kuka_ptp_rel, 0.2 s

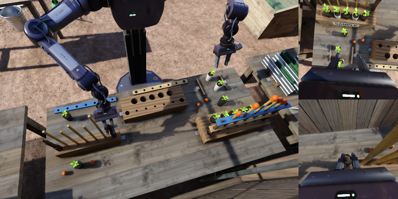R joints 85 59 -111 97 -24 -30 -66, 638 -285 943, 71 0 -70, 0 -100 0, 20. L joints 123 95 -123 120 -73 -11 -67, 428 410 1012, 34 0 -94, 0 -100 0, 52. Torso joints 790. Base. Camera 943 -172 1780, -46 13 -88, 26 97 1

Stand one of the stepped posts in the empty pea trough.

R: GRIP(0.4)
